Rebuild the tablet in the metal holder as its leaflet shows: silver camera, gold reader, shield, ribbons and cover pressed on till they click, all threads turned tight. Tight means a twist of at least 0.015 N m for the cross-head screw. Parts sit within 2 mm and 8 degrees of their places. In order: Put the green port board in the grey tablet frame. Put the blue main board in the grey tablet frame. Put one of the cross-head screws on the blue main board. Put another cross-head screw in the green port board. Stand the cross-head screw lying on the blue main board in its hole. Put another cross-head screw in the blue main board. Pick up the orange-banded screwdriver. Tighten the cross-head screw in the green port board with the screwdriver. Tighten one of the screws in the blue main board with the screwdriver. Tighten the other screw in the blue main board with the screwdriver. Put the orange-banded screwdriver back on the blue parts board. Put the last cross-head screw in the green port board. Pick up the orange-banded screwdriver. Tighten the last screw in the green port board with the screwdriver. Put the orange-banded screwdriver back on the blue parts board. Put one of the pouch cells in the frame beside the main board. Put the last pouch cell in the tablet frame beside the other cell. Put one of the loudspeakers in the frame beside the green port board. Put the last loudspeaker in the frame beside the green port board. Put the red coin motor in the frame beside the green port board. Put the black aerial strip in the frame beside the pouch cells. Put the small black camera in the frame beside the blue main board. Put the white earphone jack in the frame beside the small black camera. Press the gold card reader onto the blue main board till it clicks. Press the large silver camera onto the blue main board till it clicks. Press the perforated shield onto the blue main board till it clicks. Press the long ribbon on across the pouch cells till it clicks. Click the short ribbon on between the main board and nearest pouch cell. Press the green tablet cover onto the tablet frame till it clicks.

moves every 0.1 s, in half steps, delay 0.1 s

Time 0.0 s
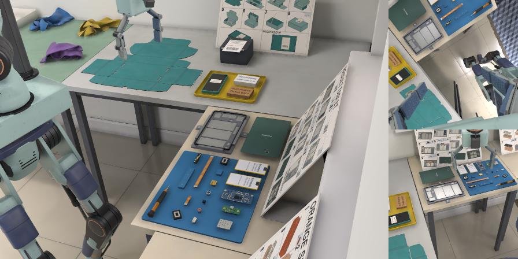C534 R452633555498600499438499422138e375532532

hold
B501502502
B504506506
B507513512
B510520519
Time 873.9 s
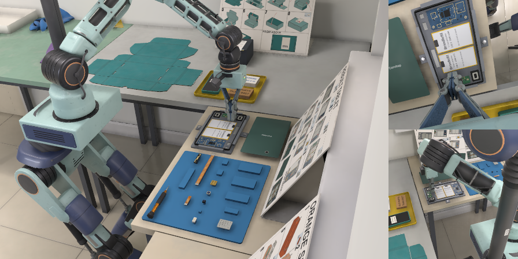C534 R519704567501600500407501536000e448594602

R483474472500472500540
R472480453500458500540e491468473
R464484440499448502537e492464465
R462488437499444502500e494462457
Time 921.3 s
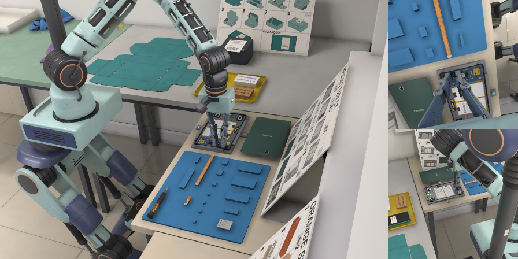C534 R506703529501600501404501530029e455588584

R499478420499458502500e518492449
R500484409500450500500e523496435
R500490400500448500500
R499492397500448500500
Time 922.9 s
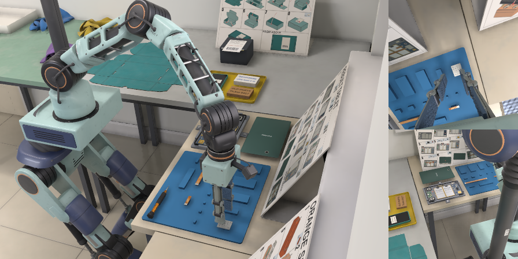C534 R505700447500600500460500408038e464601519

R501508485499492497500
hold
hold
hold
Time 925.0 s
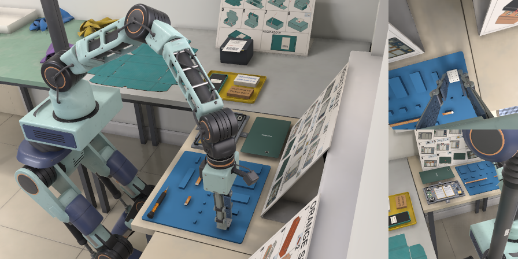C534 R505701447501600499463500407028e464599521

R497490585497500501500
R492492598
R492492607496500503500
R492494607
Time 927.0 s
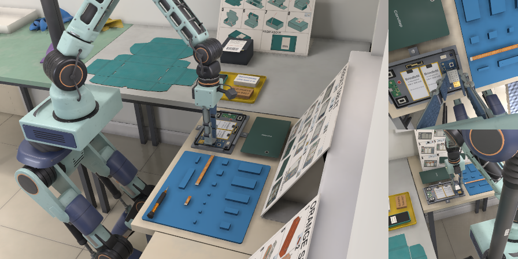C534 R500702536497600492463491408028e446577580

R500504500
R500508500
R500508500
R500506500
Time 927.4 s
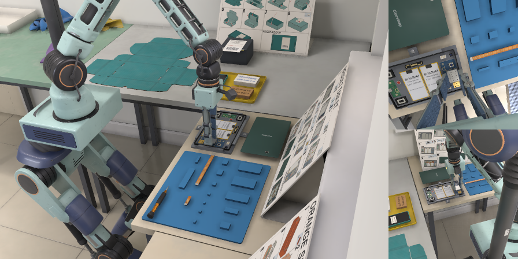C534 R500704536497600492463492407028e446578580

hold
R500500500500500500505
hold
hold
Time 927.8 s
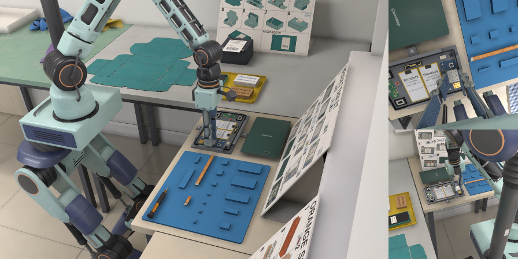C534 R500704536497600492463492407032e446578580

hold
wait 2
R500496500
R500492500
R500492500
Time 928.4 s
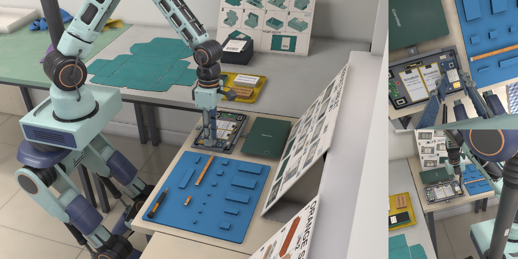C534 R500703536497600492463492407033e446577579

hold
hold
R500500500500500500467
hold
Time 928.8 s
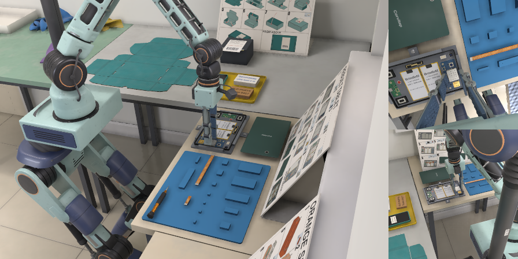C534 R500703536497600492463492407032e446577579

hold
hold
hold
hold
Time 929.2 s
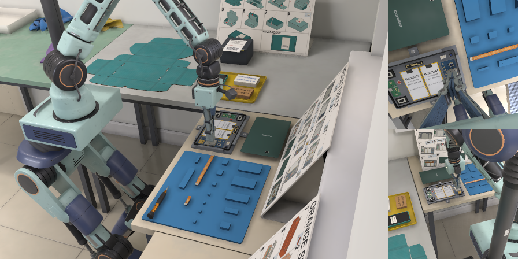C534 R500703536497600492463492407000e446577579

hold
R499506497508498497500
R499510497517498493500
R499510497514500494500
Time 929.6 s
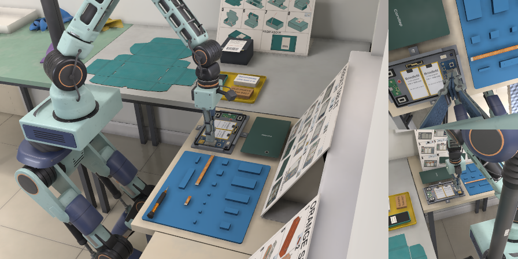C534 R500704535500600498464498407000e446576575

R500508500505500498500
R501508503
R500508500
R500512500
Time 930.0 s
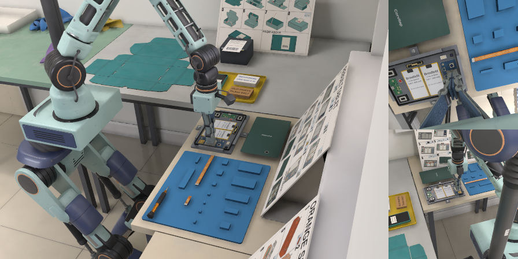C534 R500705535501600500464501407000e447576573

R500514500500502500500
R500518500
R500520500
hold
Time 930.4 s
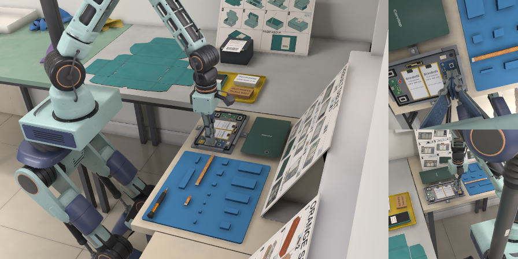C534 R500705535501600500463501407000e447576573

hold
R501504498499510502514
R499490493499522502500
R497478479500540500500e495500511
R494474466500554500500
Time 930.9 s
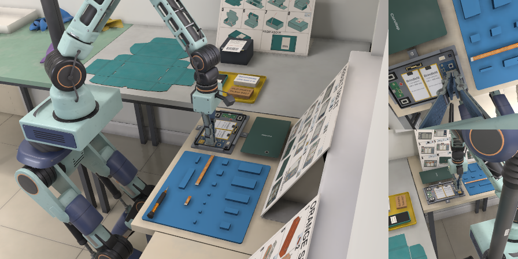C534 R500704534500600500453500412017e446576574

R493480459500558500500
R493488454500560500500
R494492453500560500500
R494494453500558500500
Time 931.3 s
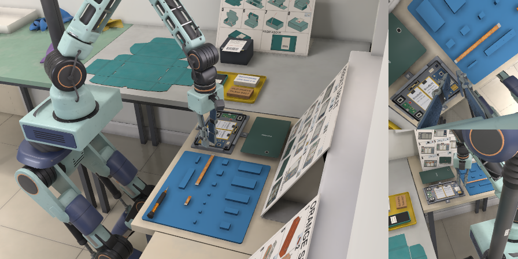C534 R498700525501600501419501442020e448577574

R493496454499558502500e521518502
R493498454498558499500e523520502
R493502454498558499500
R492504452500560500500
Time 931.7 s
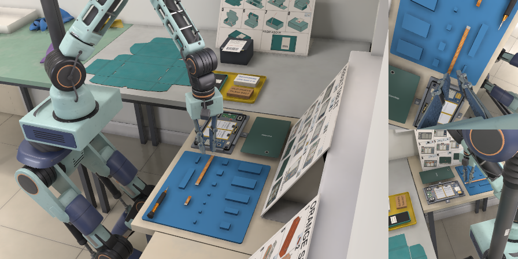C534 R497699515501600500402501482020e453581573

R492506452500560500500
R492508456500556500500
R495512464500546500500
R497516474498534499500e521526497
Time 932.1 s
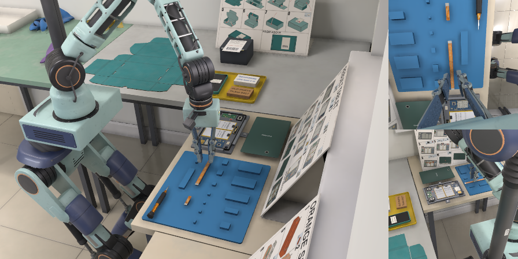C534 R495700505501600500403501526020e459586570

R497512488498518499500e513518502
hold
hold
R500500500500500500500
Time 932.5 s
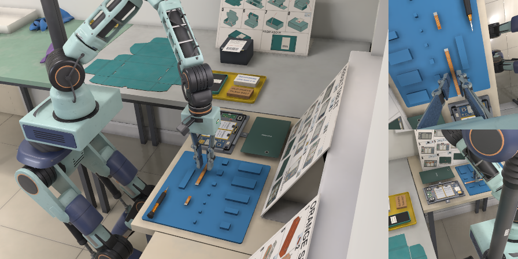C534 R494702502501600500407501537020e460588570

hold
R500504500
R500508500
R500510500
R500510500
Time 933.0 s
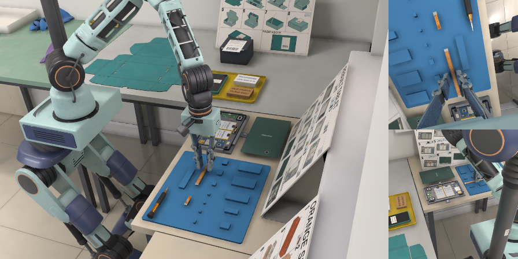C534 R495704502501600500407501537020e461588570

R500508500
R500506500
hold
hold
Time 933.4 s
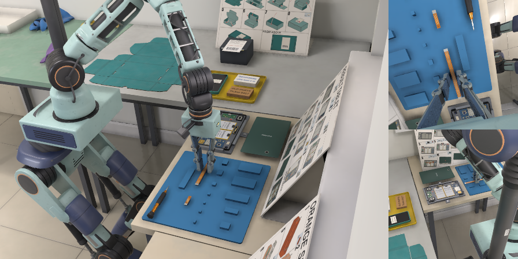C534 R495705502501600500407501537020e461589570

R500500500498500499489
hold
hold
hold
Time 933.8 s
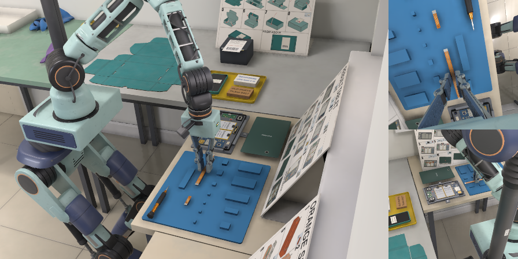C534 R494705502501600499407502537010e461589570

R500498500
R499488502
R501480507
R507478526
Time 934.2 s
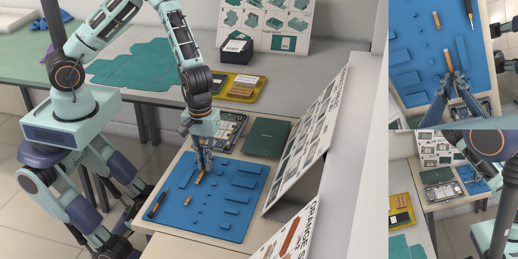C534 R494703503501600499407502537010e460588571

R513482546
R517488566
R521492581e476496553
R523494589502500501500e475500557
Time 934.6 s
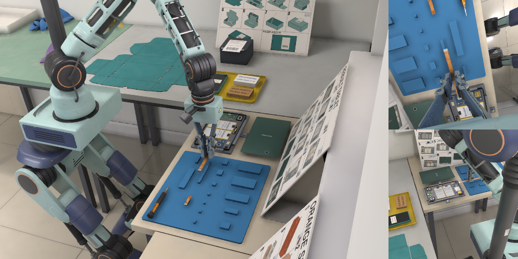C534 R498700516502600499407502537010e455585580

R523496594e473502556
R523500594
R523502595
R523506591
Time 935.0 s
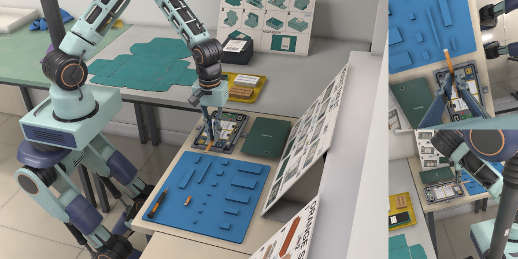C534 R503699538501600500407501537010e448586592

R522506582
R518508569e488516534
R513510555
R510514538
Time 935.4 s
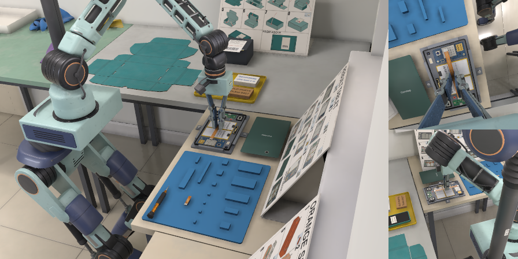C534 R508701553501600500407501537010e445589600

R507514523
R504508511
hold
hold
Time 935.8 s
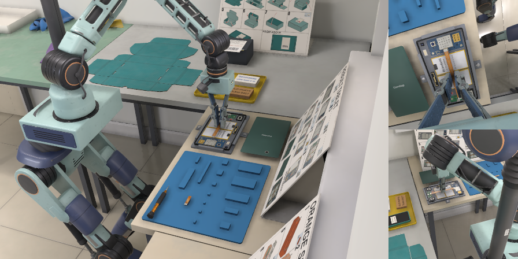C534 R509703556501600500407501537010e445590601

hold
hold
R500504500
R498508499
hold
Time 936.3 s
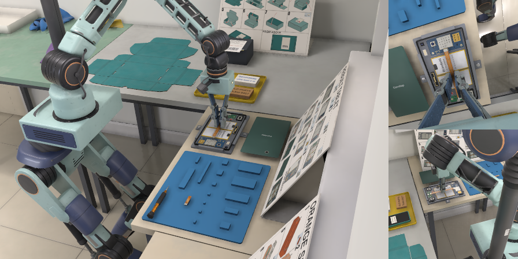C534 R508704556501600500407501537010e445590601

R500504500
hold
R500502500499500502505
hold
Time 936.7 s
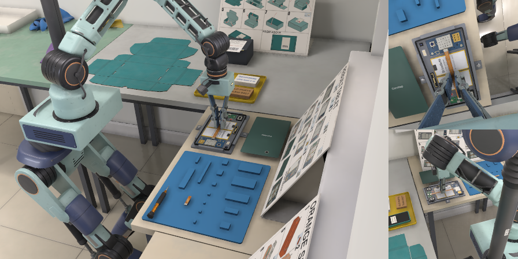C534 R508704556501600500407500537011e446591601

R500500500500500500500
hold
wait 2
R500496500
R500492500
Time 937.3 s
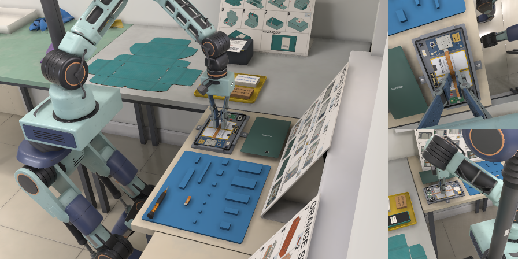C534 R508704556501600500407500537015e446591601

R500492500
hold
R501498498
R501500498500500500485
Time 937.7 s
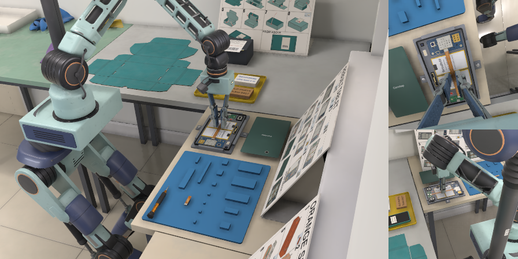C534 R508703556501600500407501537015e445590601

R500500500
hold
hold
hold
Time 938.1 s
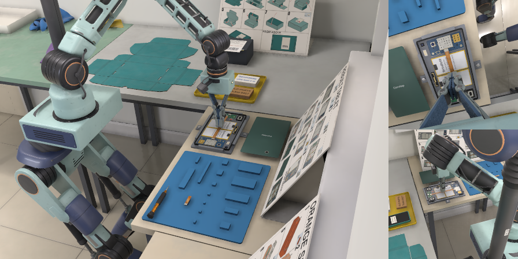C534 R508703556501600500407501537000e445590601

R500504500
R500506500
R500508500
R500508500
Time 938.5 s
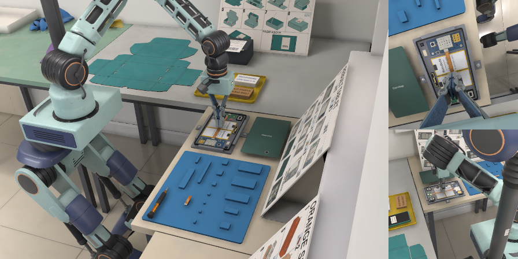C534 R508704556501600500407501537000e446591601

R500508500
R500508500
R500510500
R500514500
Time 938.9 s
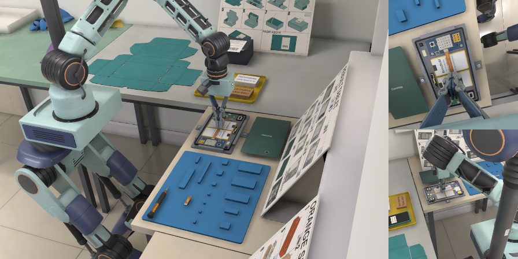C534 R508705556501600500407501537000e446591600

R500516500
R500518500
hold
hold
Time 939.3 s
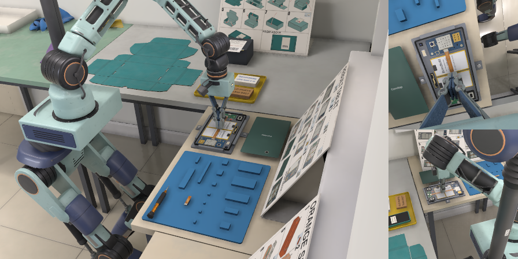C534 R508705556501600500407501537000e446591600

R500504496500500500512
R495492487
R487484463
R482480440e507486477
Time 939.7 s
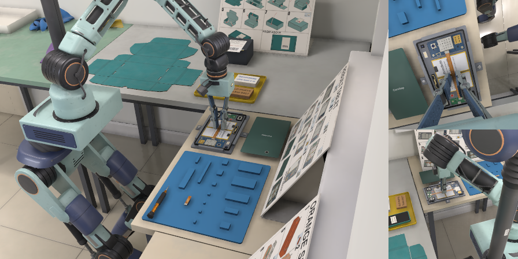C534 R507703552501600500407501537018e446589598

R477480420e514486467
R470486406
R467490398
R469492398
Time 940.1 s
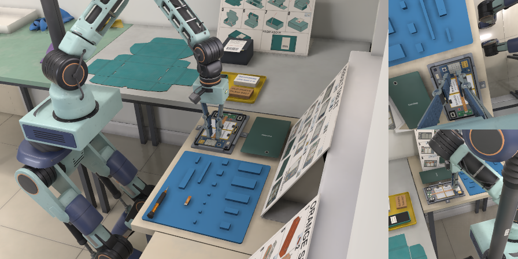C534 R501700533501600501407501537018e450585589

R468494396499500502500e527496444
R468496396e529502445
R468498396e529502441
R468498396e527502435
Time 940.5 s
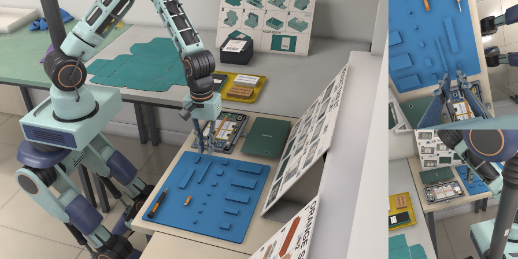C534 R494699510501600501407500537018e456585575

R468500396e526506433
R467504398e525510430
R469504398e523512429
R471506404e521514430
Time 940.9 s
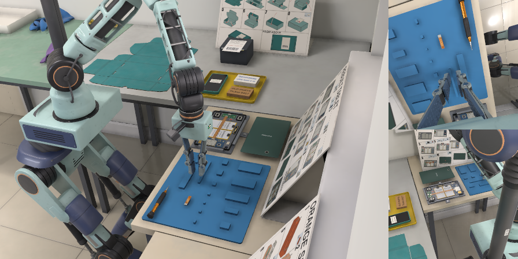C534 R487699487500600500407500537018e462587559

R476508417e516516439
R480510432e511516450
R485512453e509514464
R491510469
